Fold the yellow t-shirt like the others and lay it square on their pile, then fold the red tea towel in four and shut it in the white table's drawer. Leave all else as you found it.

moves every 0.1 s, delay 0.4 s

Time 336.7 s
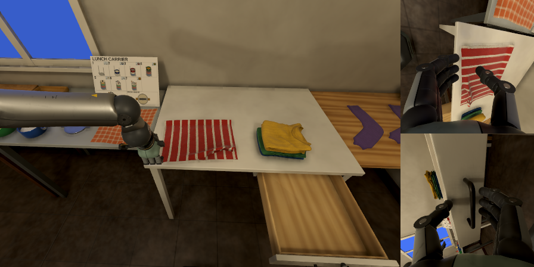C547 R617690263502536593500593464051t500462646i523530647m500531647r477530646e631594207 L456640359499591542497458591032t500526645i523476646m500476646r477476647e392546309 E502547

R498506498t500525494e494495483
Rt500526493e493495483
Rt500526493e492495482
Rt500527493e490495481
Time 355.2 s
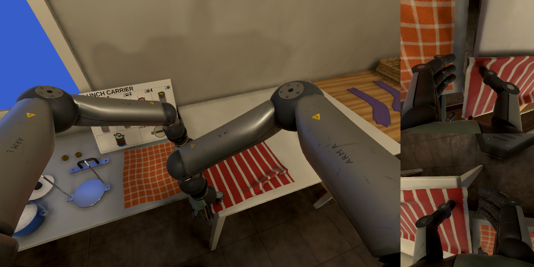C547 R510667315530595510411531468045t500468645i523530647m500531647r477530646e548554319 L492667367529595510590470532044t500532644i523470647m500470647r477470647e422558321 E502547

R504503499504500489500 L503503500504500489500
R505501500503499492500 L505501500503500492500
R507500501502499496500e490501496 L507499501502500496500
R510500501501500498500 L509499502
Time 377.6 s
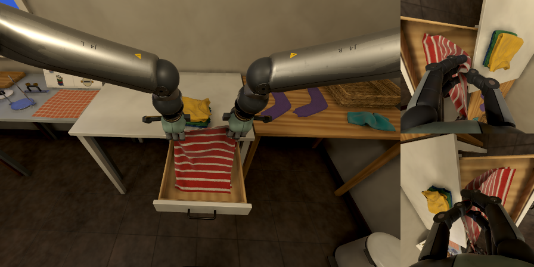C547 R533620369500590543501543410000t500498645i523497643m500515648r477500645e590518306 L479619369499591542500458591000t500497643i523491645m500480648r477486645e421516313 E502547

R502514518502500500500 L501513518e499525508
R501515517502500500500 L499514517502500500500
R500515516502501500500 L499515517502500500500
R500514515 L500515515
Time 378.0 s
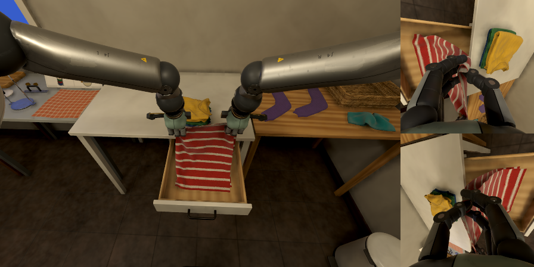C547 R533625378501590544498544410000t500498645i523497643m500515648r477500645e588524310 L479625379500590544502456590000t500497643i523491645m500480648r477486645e423523316 E502547

R501514513501500500500 L500514513
R501514512501500500500 L500514512501500500500
R501514512e495519505 L500513511e505518504
R501514511e497523505 L500514510e503521503
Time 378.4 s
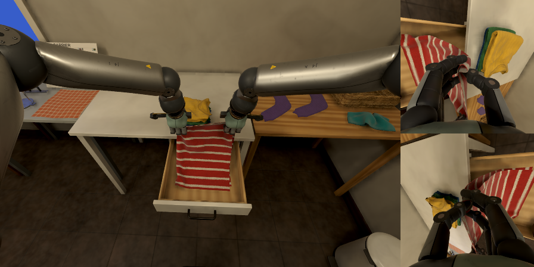C547 R533632386501589546498546411000t500498645i523497643m500515648r477500645e585531313 L480632387501589546502454589000t500497643i523491645m500480648r477486645e424532319 E502547

R501513509 L500513510e504520503
R501511507 L500511508e507515503
R501508505501500500500 L499508504
R500506503 L499506502
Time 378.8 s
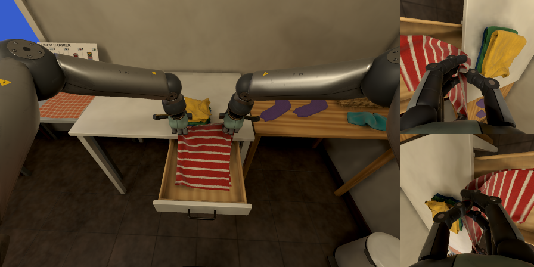C547 R533638392501589547498547412000t500498645i523497643m500515648r477500645e582538315 L480638393501589547502453588000t500497643i523491645m500480648r477486645e426538321 E502547

R501503501 L500503501
hold
R501499499
R500499499
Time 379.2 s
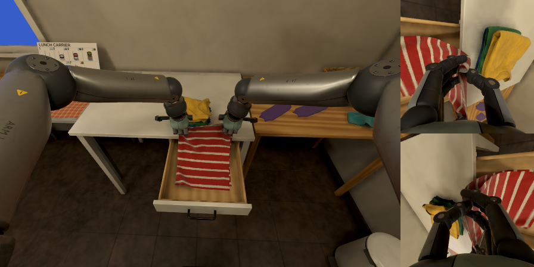C547 R533644396501588547498547412000t500498645i523497643m500515648r477500645e581543316 L480644397501589546502454589000t500497643i523491645m500480648r477486645e428544321 E502547

hold
L499499499
hold
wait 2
R500501499 L500501499
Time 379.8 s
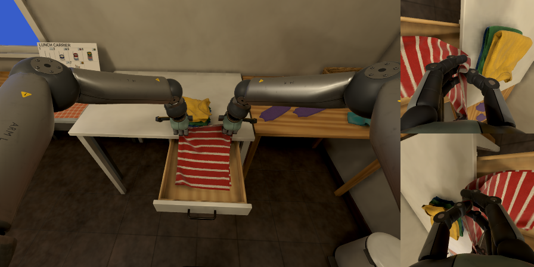C547 R533645396501588547498547412000t500498645i523497643m500515648r477500645e580544317 L480645398501588547502453588000t500497643i523491645m500480648r477486645e428545322 E502547

R500504499 L499504499
R501508499 L499509499501501500500
R501511499 L499512499
R500513498500501500500 L499513499
R500513497 L499512499
R500510495 L499510496500501500500
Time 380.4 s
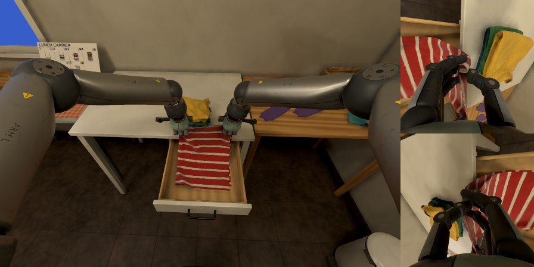C547 R533646396501588547498547412000t500498645i523497643m500515648r477500645e580545317 L480646398501588547502453588000t500497643i523491645m500480648r477486645e428545322 E502547

R500507492 L499507492
R500504486 L499504485
R500502480 L499503480
R500503478 L499503479
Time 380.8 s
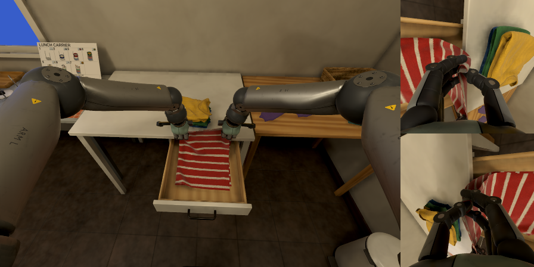C547 R533652396502588547497547412000t500498645i523497643m500515648r477500645e579549317 L480652398501588547503453588000t500497643i523491645m500480648r477486645e429549322 E502547

R500505478500501500500 L499505479
R500508479 L499508479
R500510480 L499510480e496503499
R500512480 L499512480e497505500
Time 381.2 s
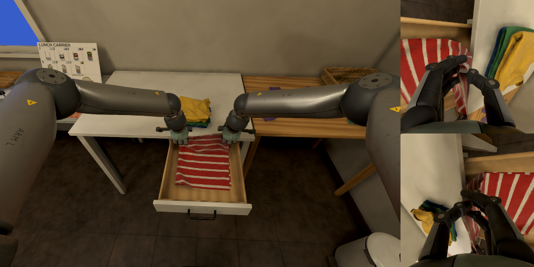C547 R533655390502588547497547412000t500498645i523497643m500515648r477500645e582549317 L479655391502588547504453588000t500497643i523491645m500480648r477486645e426550322 E502547

R500513479 L499513479e497507500
R500515479 L499515479500501500500e497510500
R500514480 L499514481e498509500
R500514481500501500500 L499514482e494514499
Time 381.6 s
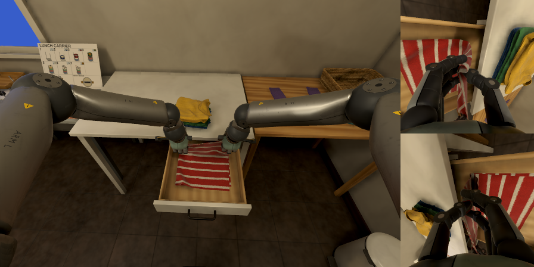C547 R533661381502588547497547412000t500498645i523497643m500515648r477500645e584553316 L479661383502588547504453588000t500497643i523491645m500480648r477486645e423553321 E502547

R500514482 L499514482e492517498
R499516481e503515498 L499516481e494519498
R500517482e506520496 L499517482e497516499
R501518483e505519497 L499518483e499512499
